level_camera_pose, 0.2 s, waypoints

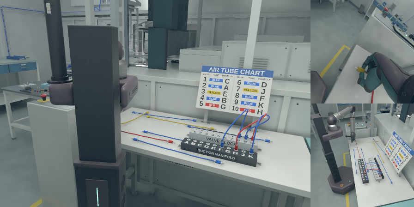R -281 530 1187, -4 100 -6, -88 0 48, 0, tips 17 35 106, 19 56 107, 6 43 67, -10 40 60, -21 40 54. Base. Camera 554, 1 29 96, 100 -2 0
R430633547496600494412500548000t500500500i500500500m500500500r500500500l500500500 B500500500

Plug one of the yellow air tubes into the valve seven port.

R430632547496600494412500548000t503522485i504480486m500500497r500501497l500500498
